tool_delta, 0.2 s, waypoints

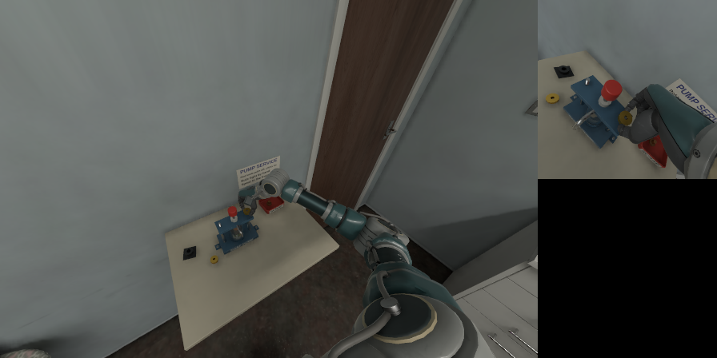R -89 568 461, -10 99 -8, -76 -3 64, 15, tips 15 27 124, 15 68 126, 7 45 63, -10 43 56, -22 41 51. Base. Camera 1619, 0 66 76, 100 0 0

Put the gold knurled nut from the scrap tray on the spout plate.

R497497500497501497502t500497500i500501500m500500501r500500500l501499501 B500500500
